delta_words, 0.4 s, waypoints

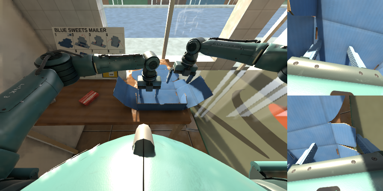R 202 376 440, -12 99 1, 99 12 0, 109. L 27 403 355, 0 100 0, 100 0 -1, 74. Base. Head 0 49. Camera 418, 0 75 66, 100 0 0

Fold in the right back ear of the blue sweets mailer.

R left 25 up 17 away 1 tipleft 5 close 27 L down 12 tipaway 0 open 1
